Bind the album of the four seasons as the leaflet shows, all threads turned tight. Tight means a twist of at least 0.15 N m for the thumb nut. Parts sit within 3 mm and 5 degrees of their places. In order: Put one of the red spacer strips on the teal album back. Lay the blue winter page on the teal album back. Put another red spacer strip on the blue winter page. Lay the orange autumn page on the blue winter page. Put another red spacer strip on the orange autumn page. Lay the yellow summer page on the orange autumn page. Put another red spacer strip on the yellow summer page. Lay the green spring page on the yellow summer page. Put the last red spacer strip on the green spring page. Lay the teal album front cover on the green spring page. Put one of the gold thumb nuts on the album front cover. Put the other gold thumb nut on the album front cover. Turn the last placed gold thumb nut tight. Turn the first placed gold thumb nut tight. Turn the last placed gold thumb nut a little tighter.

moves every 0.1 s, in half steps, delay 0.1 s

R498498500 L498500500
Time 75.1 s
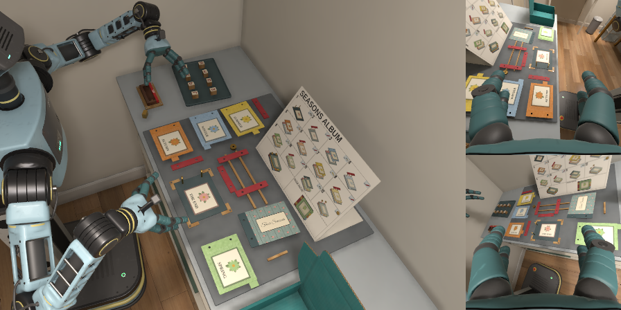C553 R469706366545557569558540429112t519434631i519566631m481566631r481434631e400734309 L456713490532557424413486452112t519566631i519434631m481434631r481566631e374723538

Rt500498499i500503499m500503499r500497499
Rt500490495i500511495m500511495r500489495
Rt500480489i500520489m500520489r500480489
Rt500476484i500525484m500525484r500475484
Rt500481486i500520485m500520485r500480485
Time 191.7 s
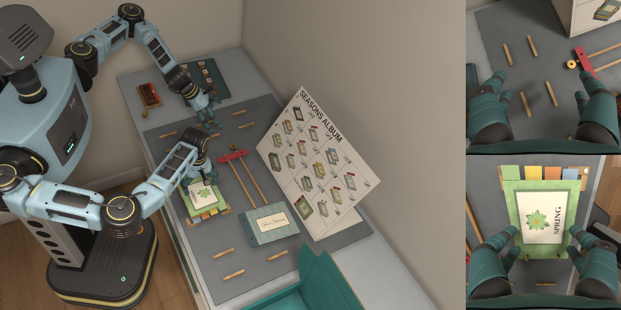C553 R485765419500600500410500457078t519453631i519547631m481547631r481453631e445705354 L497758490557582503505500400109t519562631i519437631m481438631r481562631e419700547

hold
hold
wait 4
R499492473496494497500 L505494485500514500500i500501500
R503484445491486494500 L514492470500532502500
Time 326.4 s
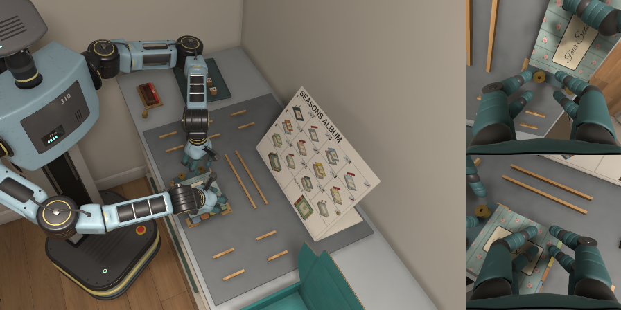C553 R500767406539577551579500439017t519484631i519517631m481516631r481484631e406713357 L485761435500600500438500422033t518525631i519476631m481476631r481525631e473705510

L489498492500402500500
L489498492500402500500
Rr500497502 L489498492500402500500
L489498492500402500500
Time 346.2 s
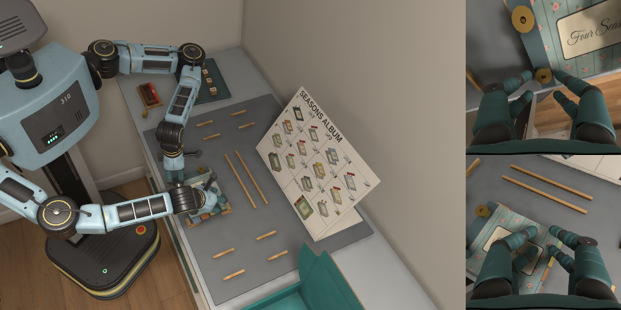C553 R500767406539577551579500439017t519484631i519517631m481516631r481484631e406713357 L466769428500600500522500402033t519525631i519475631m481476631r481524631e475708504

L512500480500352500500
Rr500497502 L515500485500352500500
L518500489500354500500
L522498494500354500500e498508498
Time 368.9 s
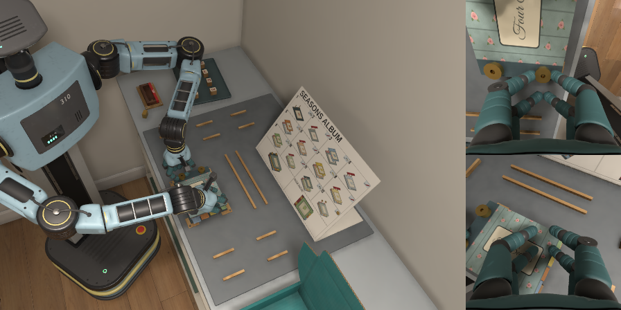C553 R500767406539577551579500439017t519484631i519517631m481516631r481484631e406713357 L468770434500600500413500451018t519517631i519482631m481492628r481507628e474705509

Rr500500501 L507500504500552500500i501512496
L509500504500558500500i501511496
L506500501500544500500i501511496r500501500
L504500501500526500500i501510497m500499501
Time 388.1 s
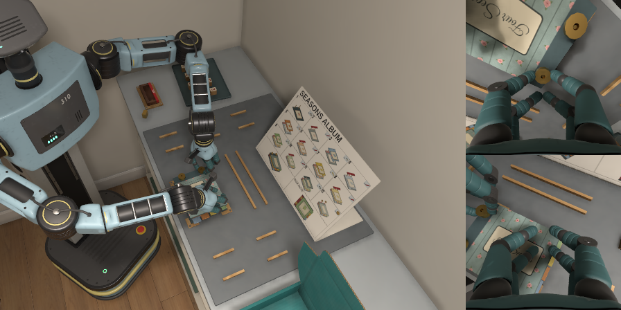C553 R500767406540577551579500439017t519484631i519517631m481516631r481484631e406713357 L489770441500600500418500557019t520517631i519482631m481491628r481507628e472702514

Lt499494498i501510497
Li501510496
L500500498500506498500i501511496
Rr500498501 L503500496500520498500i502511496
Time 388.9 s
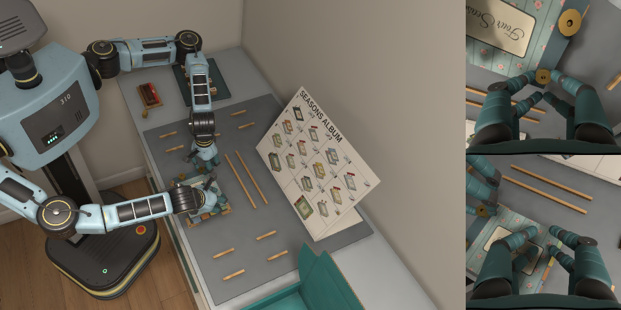C553 R500767406540577551579500439017t519484631i519517631m481516631r481484631e406713357 L490770440500600500426500568019t520517631i519482631m481491628r481507627e472702514

Li502514495
Li502514495
Li502514495
Rr500497501 Li502514495
R496500497t500489501i500511500m500516501r500485500 Lt499495499i501508498r500499500
R495476495500502502500t500483500i500517500m500524500r500476499 Lt500499500i500501500m500501500r500499500
R484454478500516502500i500515500m500527500r500474499 Lt500502500i500498500m500498500r500502500
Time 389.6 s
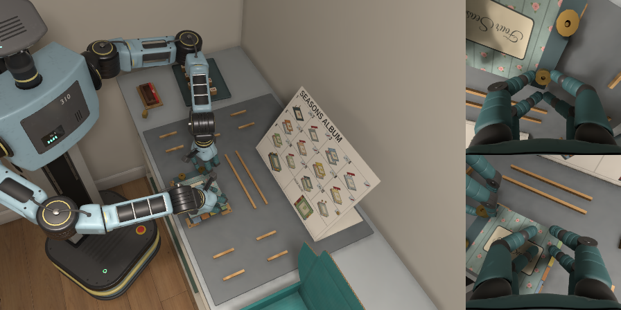C553 R500767406539577551579500439020t519482631i519518631m481517631r481483631e406713357 L489770440500600500428500569019t519517631i519482631m481492628r481506627e472702514

R458442447498540502500m500515499r500488499 Lt500504500i500496500m500496500r500504500
R429452415495562503500t500497500m500501499r500499500 Lt500509499i500490499m500489501r500513501
R409464394497578504500m500494500r500505501 Lt499517499i500481500m500480503r500522503
R401476384499586506500 L498488500500498500500t499513499i500482499m500481503r500521503
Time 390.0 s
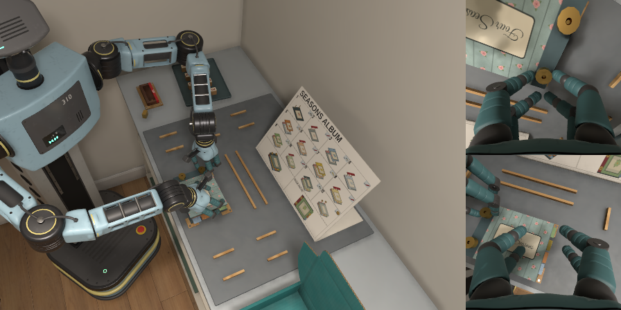C553 R495759398547578541566499425049t519467631i519532631m481539631r481462631e399706344 L490770440500600499428500569027t519522631i519479631m481488628r481510628e472702514

R399486382499590506500 L500466500500494502500t499507500i500492500m500485502r500515502
R405494383498588508500r500502500 L510452502495480503500i500499500r500509501e499482506
R414502391499584506500 L524454503490458508500i500503500e496484511
R425506404499572506500 L540466504484436511500t500499500m500497500e492488519
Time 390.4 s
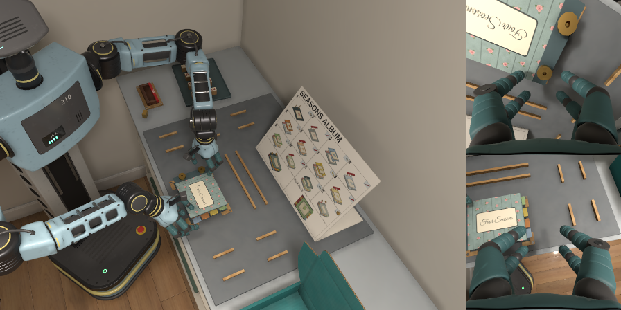C553 R478756378559580512519500402050t519467631i519533631m481534631r481466631e384697329 L490766440499600499425500566053t518534631i519464631m481470631r481530631e472701514

R440510423499558504500 L548478503477420512500
R460508447499540504500 L550484504474414509500
R477504471 L550484504473412505500
L550486504473412501500
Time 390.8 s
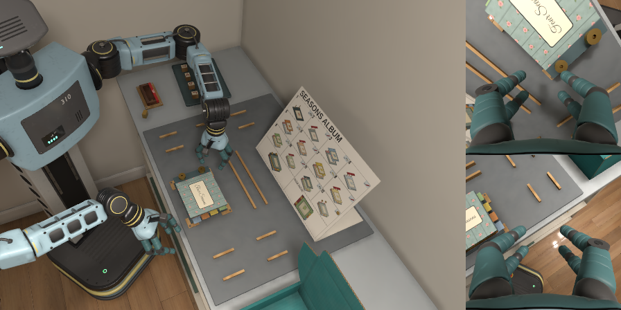C553 R467757363557581490483501402050t519467631i519533631m481533631r481467631e375697324 L498761440496599486404500528051t518533631i519466631m481467631r481533631e470699518

R496500497500502502500 L550488504472412498500
R498500500 L548490503473412495500
L548492503473410491500
L546494503474410487500
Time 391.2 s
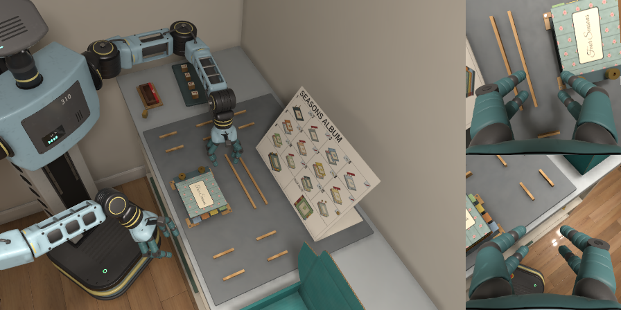C553 R466758362556582488479500402050t519467631i519533631m481533631r481467631e375697324 L508759441508595470403500475051t518533631i519466631m481467631r481533631e467699524

L545496501477412483500
L543498500480416480500
L541498498482422480500
L535500497485432481500e511506484
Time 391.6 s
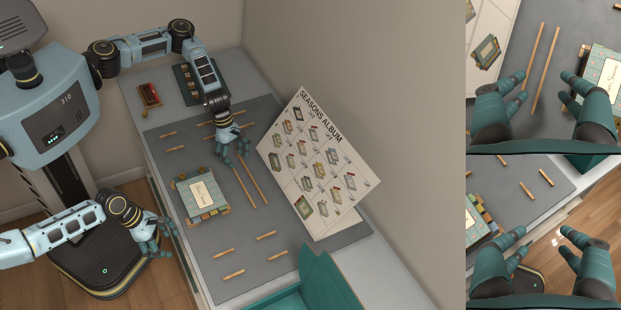C553 R466758362556582488479500402050t519467631i519533631m481533631r481467631e375697324 L517758441533589468430500429050t518533631i519466631m481467631r481533631e465700527

L527500497491446484500e514504480
L516498499494464487500e512502482
L506498499497480493500
hold
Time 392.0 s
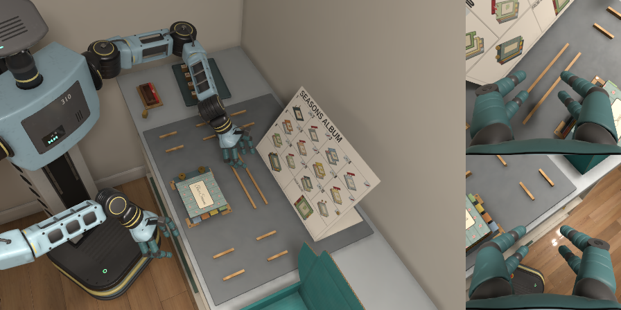C553 R466758362556582488479500402050t519467631i519533631m481533631r481467631e375697324 L523758441551583477459500409050t518533631i519466631m481467631r481533631e467701524

hold
hold
hold
hold
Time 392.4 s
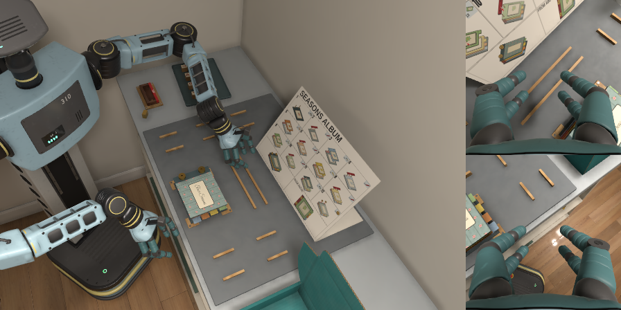C553 R466758362556582488479500402050t519467631i519533631m481533631r481467631e375697324 L523758441553582478462500407050t518533631i519466631m481467631r481533631e467701524

hold
hold
hold
hold
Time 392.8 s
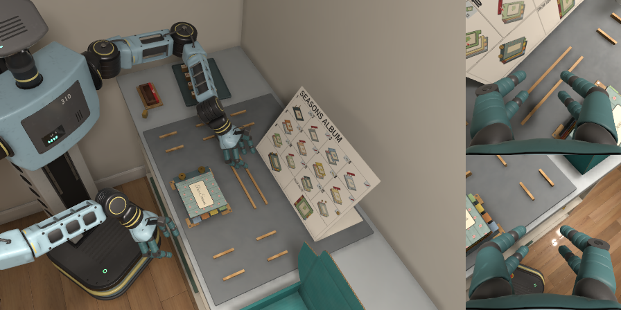C553 R466758362556582488479500402050t519467631i519533631m481533631r481467631e375697324 L523758441553582478462500408050t518533631i519466631m481467631r481533631e467701524

hold
hold
hold
hold
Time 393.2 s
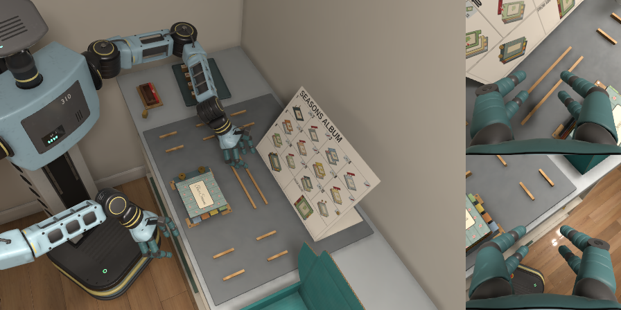C553 R466758362556582488479500402050t519467631i519533631m481533631r481467631e375697324 L523758441553582478462500408050t518533631i519466631m481467631r481533631e467701524

done
